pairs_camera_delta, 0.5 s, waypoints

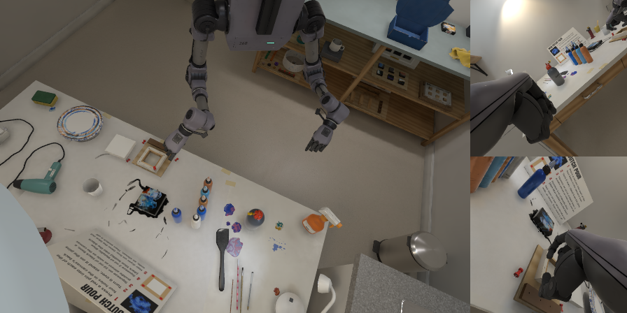R -295 -19 1195, -46 33 82, -44 72 -54, 16, tips 15 25 108, 23 68 110, 5 43 74, -11 40 66, -27 37 59. L 351 -34 1221, -35 68 64, 47 -47 75, 0, tips 21 -44 80, 20 -47 124, 5 -44 74, -11 -40 66, -27 -38 60. Base. Camera 1914, 14 -45 -88

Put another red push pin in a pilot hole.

R: position x=+0 y=+27 z=+57 grip=+1 thumb thumb_x=+0 thumb_y=+0 thumb_z=+0 index index_x=+0 index_y=+0 index_z=+0 middle middle_x=+0 middle_y=+0 middle_z=+0 ring ring_x=+0 ring_y=+0 ring_z=+0 little little_x=+0 little_y=+0 little_z=-1 | L: position x=+0 y=+0 z=+0 thumb thumb_x=+0 thumb_y=+0 thumb_z=+0 index index_x=+0 index_y=-1 index_z=+1 middle middle_x=+0 middle_y=+0 middle_z=+0 ring ring_x=+0 ring_y=+0 ring_z=+0 little little_x=+0 little_y=+0 little_z=+0 | base forward=+0 left=+1 turn_left=+0.0
